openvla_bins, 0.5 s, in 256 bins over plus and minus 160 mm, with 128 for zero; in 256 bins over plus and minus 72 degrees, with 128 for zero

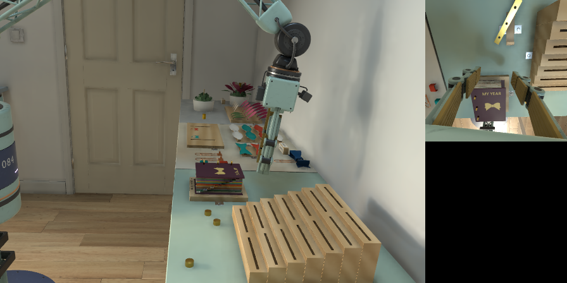R 146 55 1042, -17 94 29, -10 28 -95, 79. Base. Camera 466, 6 -95 -30

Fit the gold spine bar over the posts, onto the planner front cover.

211 146 109 127 155 120 39 128 128 128
